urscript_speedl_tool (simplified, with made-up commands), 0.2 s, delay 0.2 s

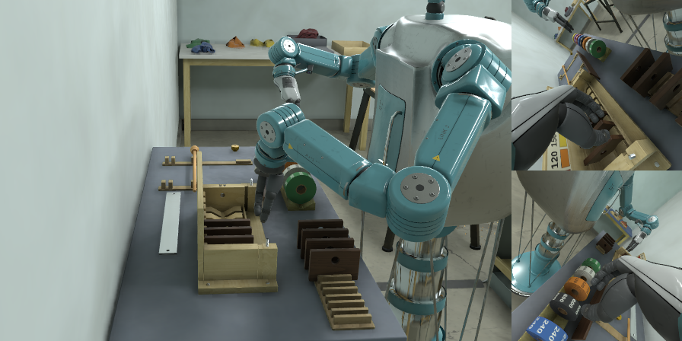R 111 427 1592, 0 100 0, 10 0 -100, 40, tips 15 19 124, 24 74 125, 6 74 125. L 28 473 1070, -15 98 -13, 10 -12 -99, 25, tips 15 -27 124, 24 -67 126, 7 -67 125. Base. Camera 601, 1 34 94, 100 -3 0

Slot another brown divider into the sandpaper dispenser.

right: speedl(in_tool([0.000, 0.000, 0.000, 0.00, 0.00, 0.00]), a=5)
right: rq_move(148)
right: set_thumb([0.000, 0.000, 0.000])
right: set_index([0.000, 0.000, 0.000])
right: set_middle([0.000, 0.000, 0.000])
left: speedl(in_tool([0.204, 0.110, -0.001, 0.17, 0.04, -0.04]), a=5)
left: rq_move(190)
left: set_thumb([0.000, 0.000, 0.000])
left: set_index([0.000, 0.000, 0.000])
left: set_middle([0.000, 0.000, 0.000])
set_base([0.000, 0.000, 0.00])
